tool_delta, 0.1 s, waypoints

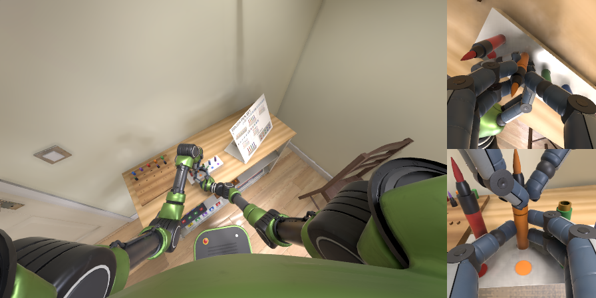R -162 874 400, -59 11 80, 81 0 59, 8, tips 0 -12 145, 12 13 146, -12 12 146. L -161 829 409, -8 99 -12, 39 15 91, 6, tips 0 11 144, 12 -13 146, -12 -11 146. Base. Camera 939, 0 84 54, 100 0 0

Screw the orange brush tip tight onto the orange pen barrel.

R500499500500500501492t500522489i500481491m500481491 L498499500500509580494t500492497i500508497m500504499 B500500500
